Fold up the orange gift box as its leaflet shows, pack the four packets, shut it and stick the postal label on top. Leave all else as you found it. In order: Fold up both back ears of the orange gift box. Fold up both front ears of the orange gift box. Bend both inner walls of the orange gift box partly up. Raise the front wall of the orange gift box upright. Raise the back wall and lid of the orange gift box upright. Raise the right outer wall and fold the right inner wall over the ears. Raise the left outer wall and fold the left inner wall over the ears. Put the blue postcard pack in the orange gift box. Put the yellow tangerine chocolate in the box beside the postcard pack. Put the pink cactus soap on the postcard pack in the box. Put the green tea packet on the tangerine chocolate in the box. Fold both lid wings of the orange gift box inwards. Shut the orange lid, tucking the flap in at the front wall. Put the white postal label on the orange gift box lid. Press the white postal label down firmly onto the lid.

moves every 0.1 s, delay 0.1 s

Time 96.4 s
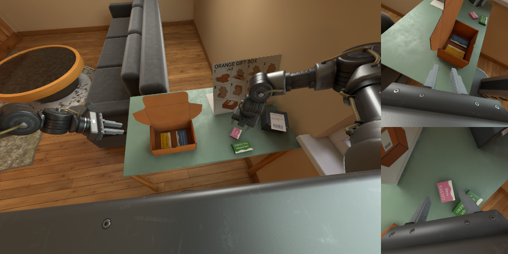C558 R569657348509598515586500449068e612553327 L424632330564571529542499409030e349553263 E494558

R498536496
R500530498
R500522499
R500511499
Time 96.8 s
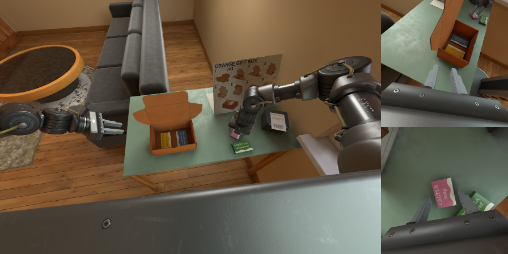C558 R569671346510598515586499449064e608563327 L424632330564571529542499409030e349553263 E494558

R500504500500500500497
hold
R500500500
R500500500500500500497
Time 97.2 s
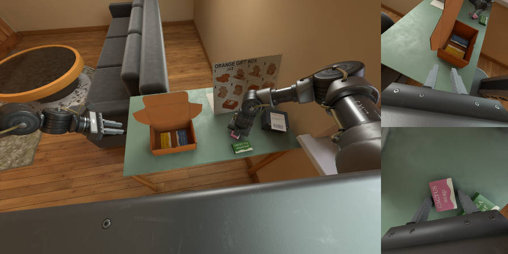C558 R569674346510598515586499449061e608565327 L424632330564571529542499409030e349553263 E494558

hold
R500499500500500500497
hold
R500500500500501500497
